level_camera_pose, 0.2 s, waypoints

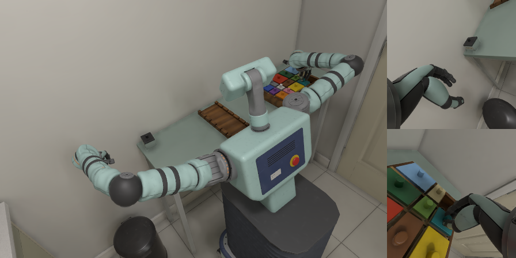R 520 898 1297, 0 100 4, 86 -2 51, 7, tips 13 30 104, 20 49 105, 6 50 105. L -476 834 711, 0 100 0, 20 0 -98, 35, tips 13 -15 104, 20 -63 105, 5 -64 105. Base. Camera 978, -9 68 73, 99 13 0
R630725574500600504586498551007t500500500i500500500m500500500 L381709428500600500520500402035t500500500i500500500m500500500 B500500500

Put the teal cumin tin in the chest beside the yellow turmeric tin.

R630725574500600504586498551000t500508497i499496498m499496498 L381709428500600500520500402036t500500501
